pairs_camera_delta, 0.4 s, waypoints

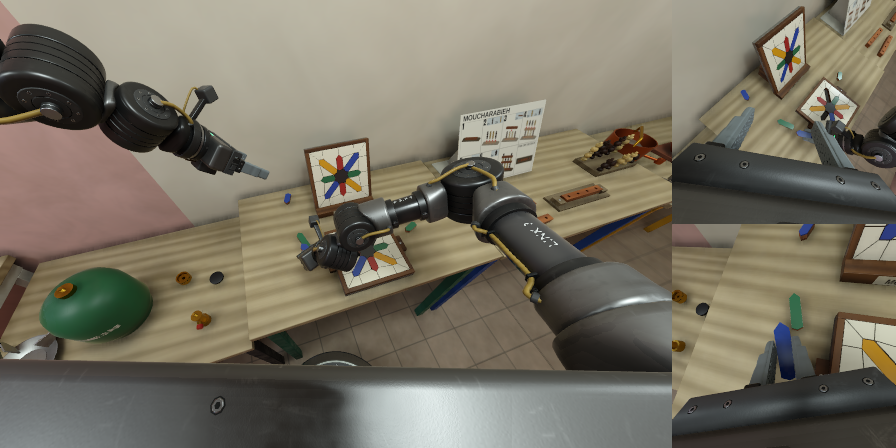R -84 82 691, -41 8 91, 76 -52 39, 22. L -194 -136 513, 44 8 89, 73 55 -41, 80. Base. Head 1 53. Camera 1487, 0 -60 -80

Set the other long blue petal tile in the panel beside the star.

R: position x=+98 y=-33 z=+20 rotation rx=+0.0 ry=+16.5 rz=+22.0 grip=-9 | base forward=+0 left=+0 turn_left=+0.0
